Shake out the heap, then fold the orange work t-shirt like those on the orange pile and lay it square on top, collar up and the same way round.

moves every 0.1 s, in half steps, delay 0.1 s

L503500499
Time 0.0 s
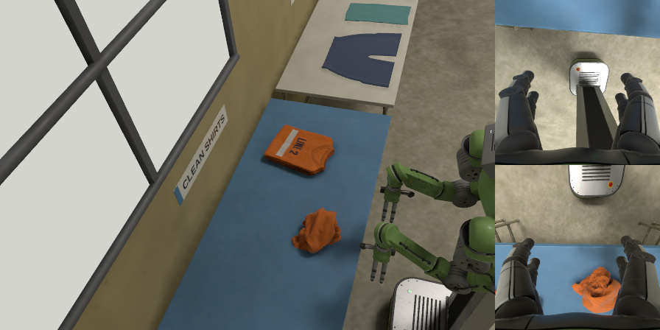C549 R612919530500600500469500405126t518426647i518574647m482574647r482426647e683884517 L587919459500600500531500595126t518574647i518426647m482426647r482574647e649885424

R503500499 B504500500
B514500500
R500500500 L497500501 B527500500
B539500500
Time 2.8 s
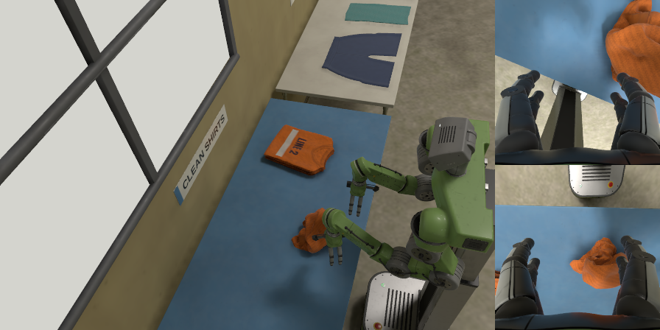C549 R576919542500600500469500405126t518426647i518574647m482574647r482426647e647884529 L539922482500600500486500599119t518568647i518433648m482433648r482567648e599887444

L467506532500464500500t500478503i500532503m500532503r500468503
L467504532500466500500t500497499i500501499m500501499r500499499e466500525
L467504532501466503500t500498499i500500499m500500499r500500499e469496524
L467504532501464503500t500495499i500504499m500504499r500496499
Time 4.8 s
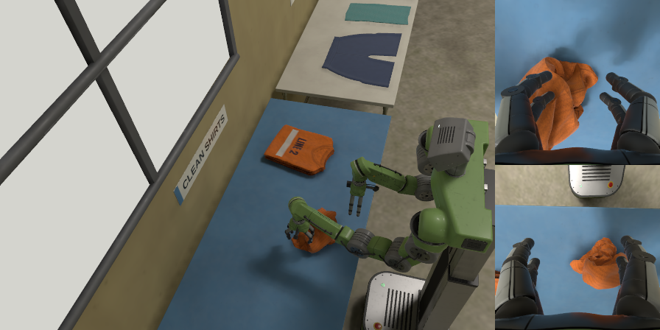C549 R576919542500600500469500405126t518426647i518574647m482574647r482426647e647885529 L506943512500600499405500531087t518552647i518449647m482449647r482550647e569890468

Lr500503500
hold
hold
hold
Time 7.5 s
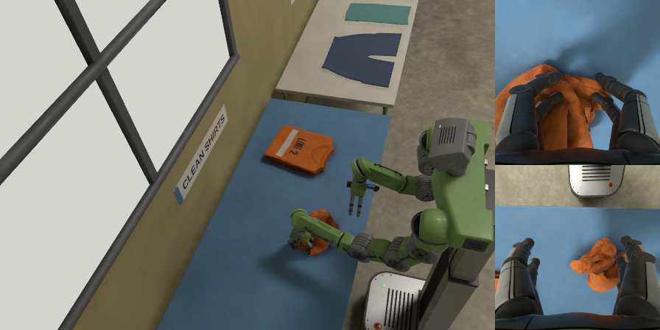C549 R576919542500600500469500405126t518426647i518574647m482574647r482426647e647885529 L506963510500600500405500531050t518533647i518467647m482468646r482533647e570895466

hold
Lm500496502
hold
hold
hold
Lm500495501
hold
Li500499500
hold
hold
hold
hold
Lm500495501
Li500500499
hold
hold
hold
hold
Li500500501
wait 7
Lm500494502
hold
hold
hold
Lm500495501
hold
hold
Lt500497500i500502500m500500501r500498500
L506506496t500494499i500508499m500508499r500493499
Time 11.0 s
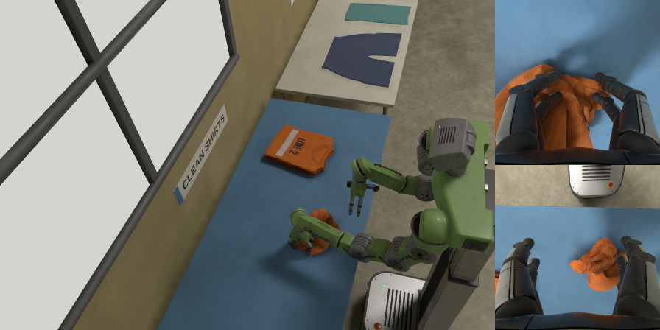C549 R576919542500600500469500405126t518426647i518574647m482574647r482426647e647885529 L506963510500600500405500531050t518533647i518467647m482467647r482533646e569895466

Lt500498500i500502500m500502500r500498500
L503504497
Lt500500501i500500501r500500501
Lt500498500i500503500m500502500r500498500
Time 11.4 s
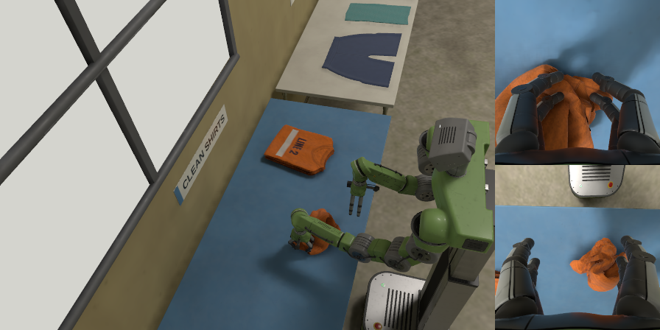C549 R577919542500600500469500405126t518426647i518574647m482574647r482426647e647885529 L507963510500600500405500531044t518530647i518470647m482469646r482530647e570896466

Lt500492498i500511497m500510498r500489498
Lt500496500i500503500m500504501r500496500
L503502497m500504501
Lt500495499i500507499m500507499r500493499
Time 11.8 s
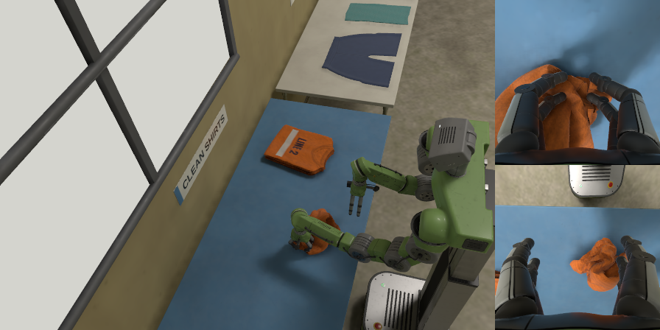C549 R576919542500600500469500405126t518426647i518574647m482574647r482426647e647885529 L507963510500600500405500531033t518525647i518476646m482474646r482525646e570896466

Lt500501500i500499500m500501501r500501500
L501502498t500499500i500501500m500502501r500499500
Lt500499500i500501500m500501500r500498500
Lt500493498i500508498m500508498r500491498
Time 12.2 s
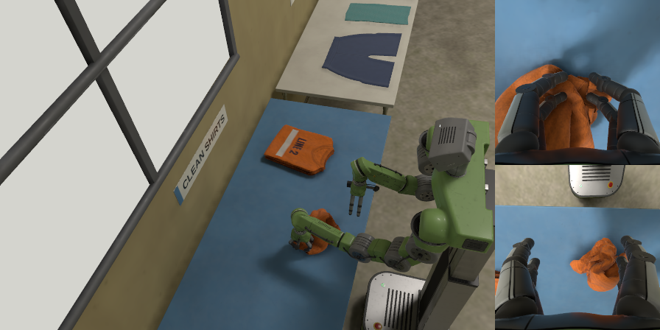C549 R576919542500600500469500405126t518426647i518574647m482574647r482426647e647885529 L507963510500600500405500531029t518523646i518478646m482475646r482523646e570896466

L503502497t500497500i500502500m500504500r500498500
Lt500497499i500504499m500506499r500496499
Lt500491497i500513496m500515496r500487496
Lt500501501i500499501m500499501r500501501
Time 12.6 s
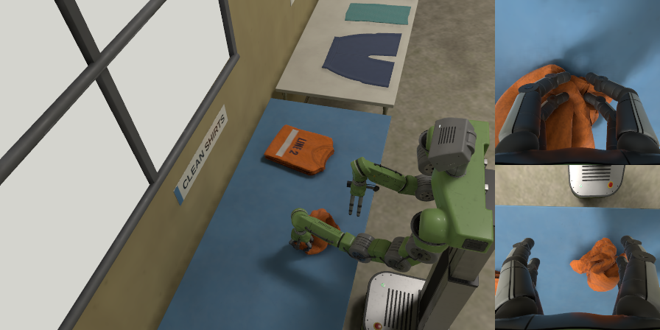C549 R576919542500600500469500405126t518426647i518574647m482574647r482426647e647885529 L507963510500600500405500531016t518517645i518485644m482482645r482516645e570896466

L501500498t500496500i500506499m500507499r500493499
Lt500504503i500493503m500497503r500506503
Lt500497499i500505499m500505499r500494498
Lt500488495i500517493m500518493r500482492
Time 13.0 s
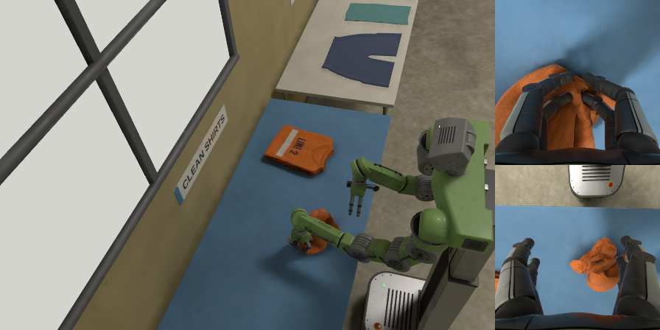C549 R576919542500600500469500405126t518426647i518574647m482574647r482426647e647885529 L507963510500600500405500531014t518516646i518486645m482485645r482515646e570896466

Lt500499500i500499501m500499501r500500501
Lt500494499i500506498m500508498r500493498
Lt500504503i500492504m500493503r500508503
Lt500499500i500502500m500501500r500498499
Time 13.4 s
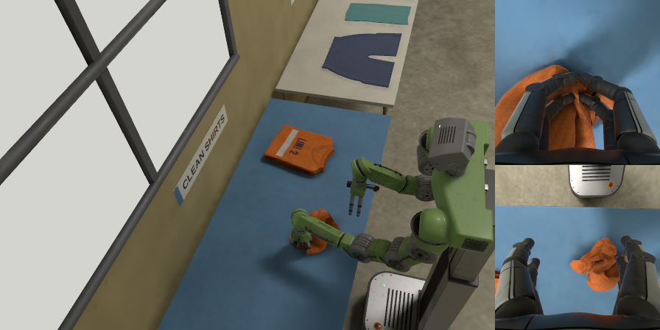C549 R576919542500600500469500405126t518426647i518574647m482574647r482426647e647885529 L507963510500600500405500531001t518510645i518493643m482490644r482509644e570896466

Lt500494497i500511496m500511496r500488495
L503500499t500499501i500498502m500500502r500499502
Lm500499503r500502503
Lt500495498i500508497m500510496r500491496
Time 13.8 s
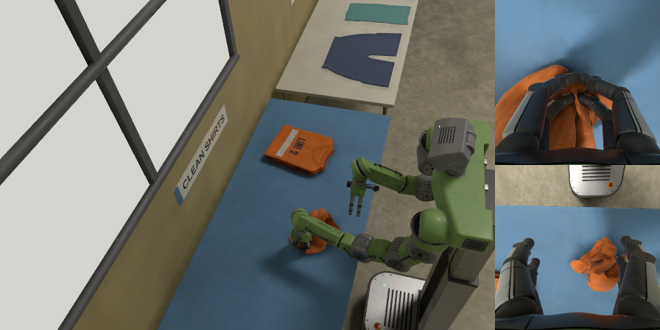C549 R576919542500600500469500405126t518426647i518574647m482574647r482426647e647885529 L507963510500600500405500531001t518510646i518492645m482490645r482510646e570896466

Lt500500501i500500501m500499501r500499501
Lt500498501i500502501m500502501r500497501
Li500501502m500497502r500503501
Lt500496501i500503501r500502500
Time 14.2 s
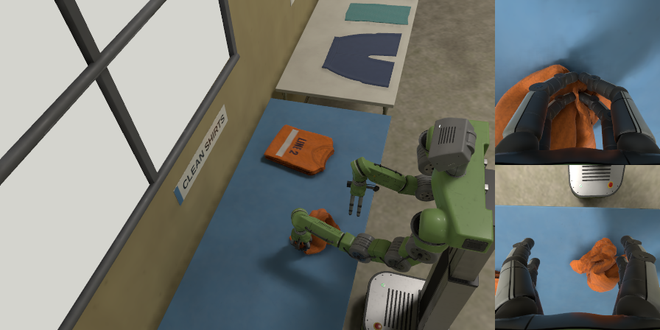C549 R576919542500600500469500405126t518426647i518574647m482574647r482426647e647885529 L507963510500600500405500531000t518508647i518494646m482491646r482509647e570896466

Lt500495500i500505500
Lt500494500i500506500
Lt500493499i500506499
Lt500486493i500520490m500516493r500482492
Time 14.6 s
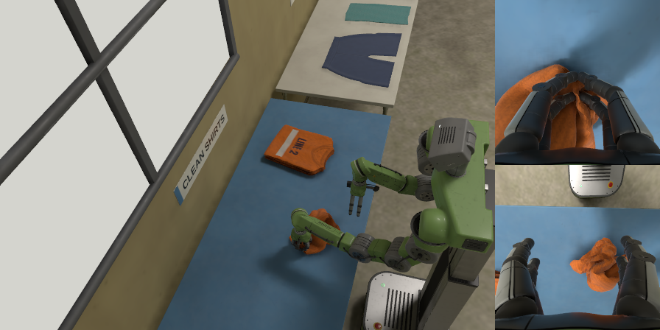C549 R576919542500600500469500405126t518426647i518574647m482574647r482426647e647885529 L507962510500600500405500531000t518506648i518494649m482490646r482511647e570896466

Lt500474484i500537475m500533481r500465480
Lt500464473i500549457m500544466r500455465
hold
hold
Lt500467475
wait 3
L501482498
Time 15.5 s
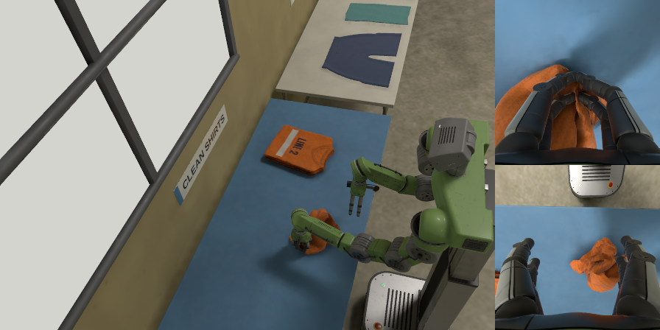C549 R576919542500600500469500405126t518426647i518574647m482574647r482426647e647885529 L507963510500600500405500531000t518503646i518494648m482493645r482507645e570896466

L501464498
L500454500
L503454499
L503454499
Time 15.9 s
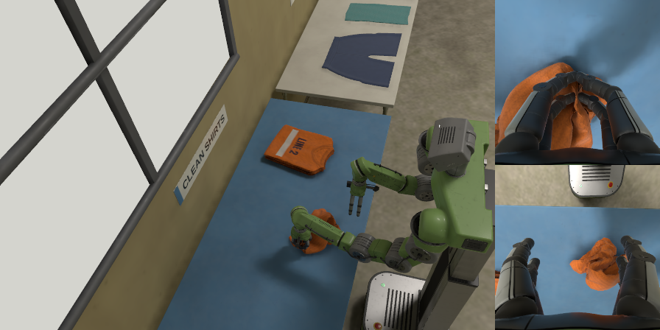C549 R576919542500600500469500405126t518426647i518574647m482574647r482426647e647885529 L507955510500600500405500531000t518503646i518494648m482493645r482507645e570894466

L503448499
L503432497504500506500
L506414496510500513500
L507404494511500515500
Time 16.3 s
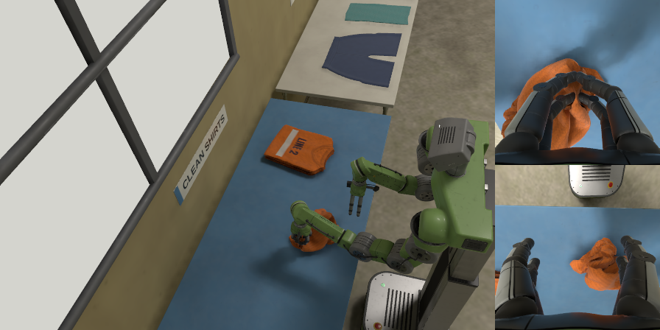C549 R576919542500600500469500405126t518426647i518574647m482574647r482426647e647885529 L507943510496600503405496531000t518503646i518494648m482493645r482507645e573893464

L507402494511500515500
L506402496512500514500
L506404496512500514500
L504404495512500514500
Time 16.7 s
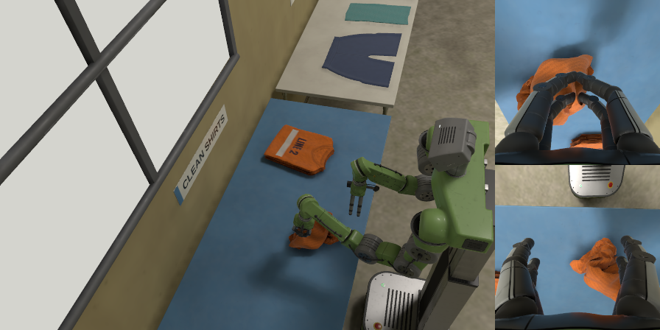C549 R577919542500600500469500405126t518426647i518574647m482574647r482426647e647885529 L508922509485598511406482530000t518503646i518494648m482493645r482507645e576890461

L504404495511500515500
L506402496511500515500
L507404494512500514500
L507402494512500514500
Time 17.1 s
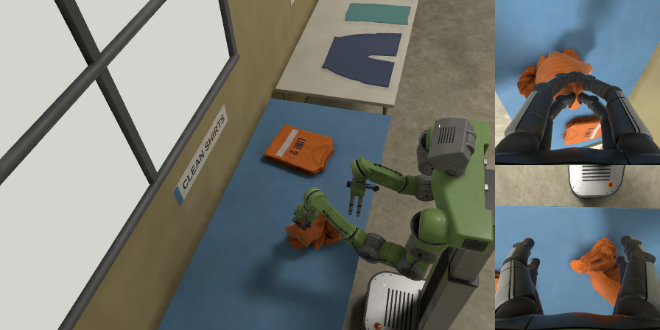C549 R576919542500600500469500405126t518426647i518574647m482574647r482426647e647885529 L508901509474594520409469527000t518503646i518494648m482493645r482507646e577885460

L507410494512500514500
L503442497507500509500
hold
hold
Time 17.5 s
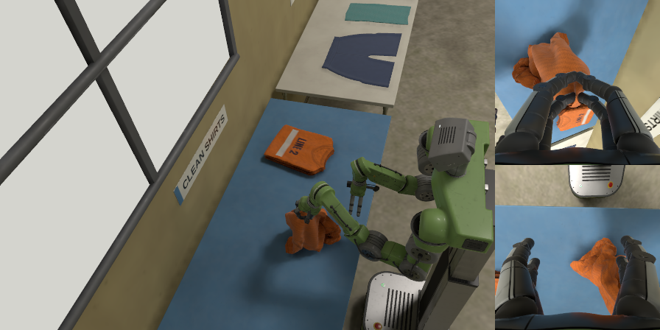C549 R577919542500600500469500405126t518426647i518574647m482574647r482426647e647885529 L509886508466591526412460525000t518503646i518494648m482493645r482507646e577881460

hold
hold
hold
hold
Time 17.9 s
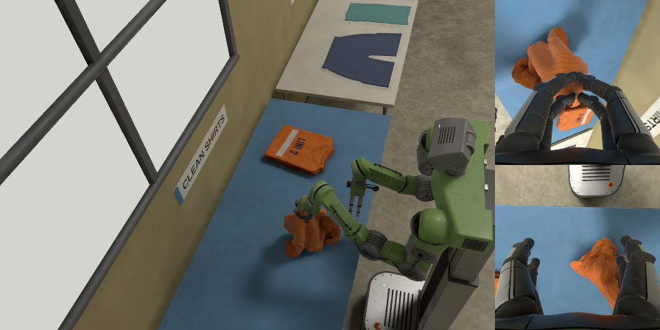C549 R576919542500600500469500405126t518426647i518574647m482574647r482426647e647885529 L509886508467591526412460525000t518503646i518494648m482493645r482507646e577881460

hold
hold
hold
hold
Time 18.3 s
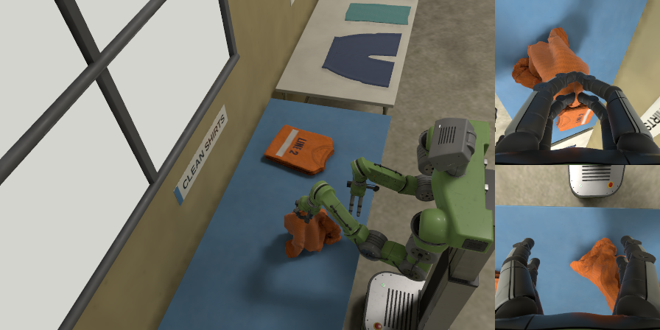C549 R576919542500600500469500405126t518426647i518574647m482574647r482426647e647885529 L509886508467591526412460525000t518503646i518494648m482493645r482507646e577881460

hold
hold
hold
hold
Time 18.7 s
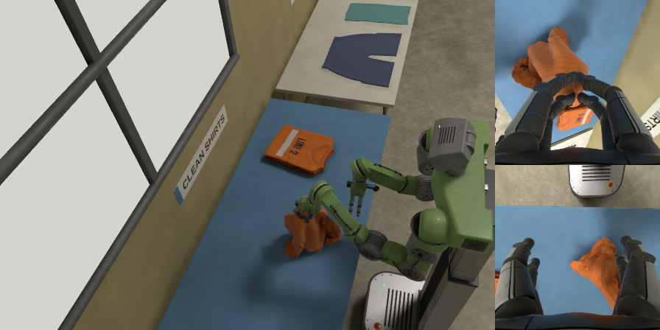C549 R576919542500600500469500405126t518426647i518574647m482574647r482426647e647885529 L509886508467591526412460525000t518503646i518494648m482493645r482507646e577881460

hold
hold
hold
hold
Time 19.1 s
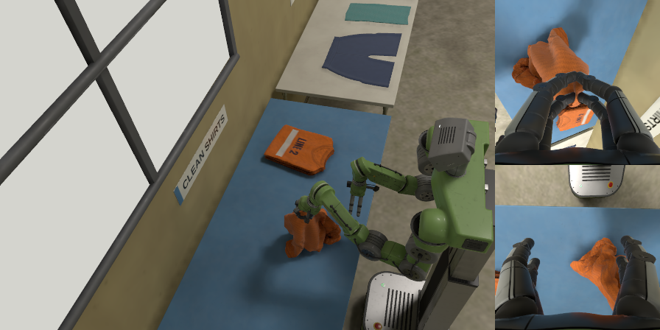C549 R576919542500600500469500405126t518426647i518574647m482574647r482426647e647885529 L509886508467591526412460525000t518503646i518494648m482493645r482507646e577881460

hold
hold
hold
hold
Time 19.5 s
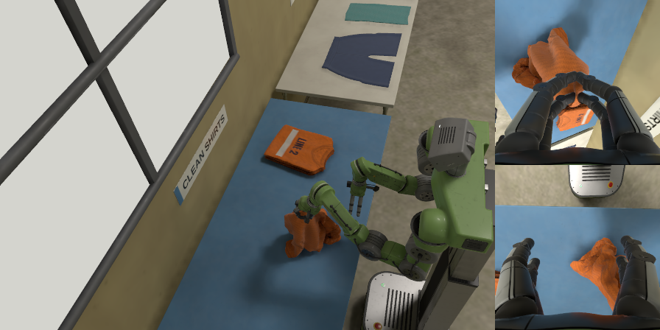C549 R576919542500600500469500405126t518426647i518574647m482574647r482426647e647885529 L509886508467591526412460525000t518503646i518494648m482493645r482507646e577881460

hold
hold
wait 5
L503490497501500503500
L505456493507502509500e508482492
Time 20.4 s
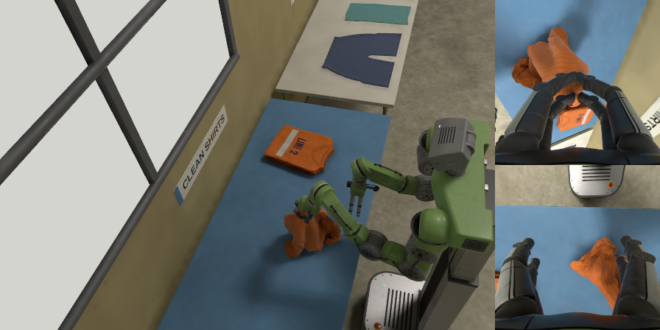C549 R576919542500600500469500405126t518426647i518574647m482574647r482426647e647885529 L509885508466590526412460525000t518503646i518494648m482493645r482507646e577881460

L507420488512502514500
L509402484515500517500
L509402484514500519500
L508400486514500519500
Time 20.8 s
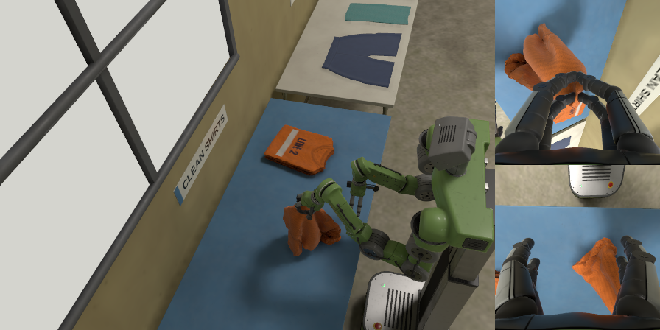C549 R576919542500600500469500405126t518426647i518574647m482574647r482426647e647885529 L510867506456583534418447521000t518503646i518494648m482493645r482507646e578875458

L505400487516500519500
L505402487517500518500
L508400486515500517500
L509400484514500519500
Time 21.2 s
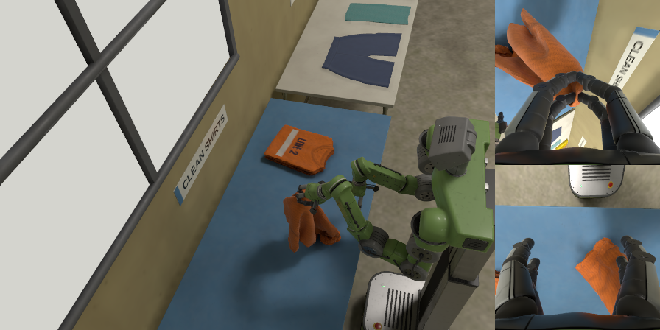C549 R576919542500600500469500405126t518426647i518574647m482574647r482426647e647885529 L510845504445572543426435515000t518503646i518494648m482493645r482507645e576868458

L508402486514500519500
L508402486516500519500
L508402486516500519500
L508402486514500519500
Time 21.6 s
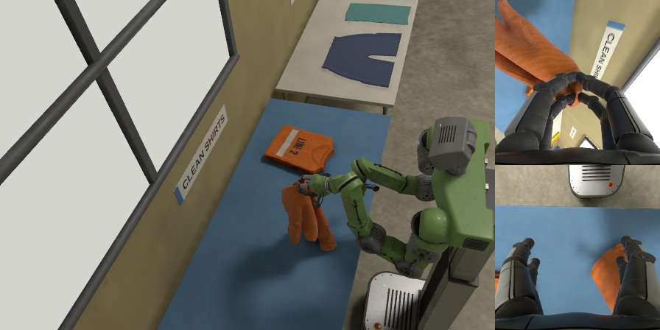C549 R576919542500600500469500405126t518426647i518574647m482574647r482426647e647885529 L511824501436558550436424507000t518503646i518494648m482493645r482507645e572860458

L507402488515500517500
L506404492512500514500
L504408495507500509500
L505410498506500507500
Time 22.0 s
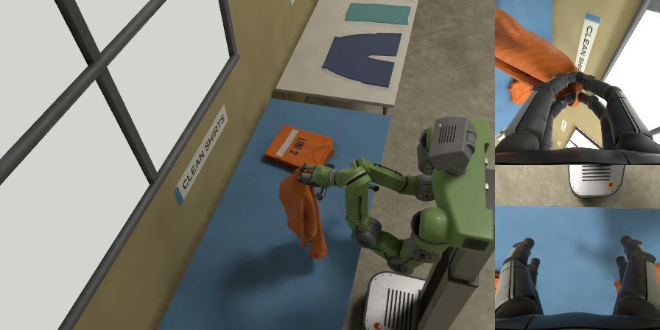C549 R576919542500600500469500405126t518426647i518574647m482574647r482426647e647885529 L511803499431548554443418501000t518503646i518494648m482493645r482507646e567848459

L504412500506500507500
L505410498505500509500
L503410497505500509500
L503410497508500508500
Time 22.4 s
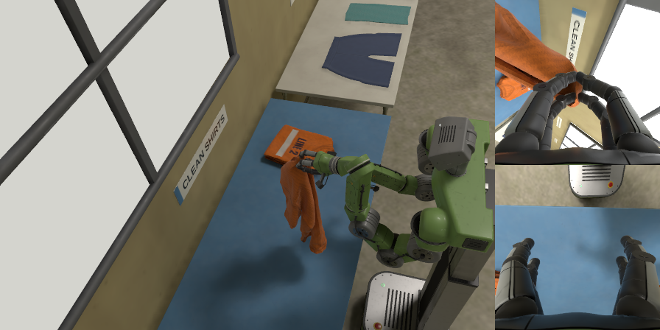C549 R576919542500600500469500405126t518426647i518574647m482574647r482426647e647885529 L511784499429543555447415499000t518503646i518494648m482493645r482507646e565833460

L505410498508500508500
L505410498506500507500
L505412498505500509500
L505410498507498509500
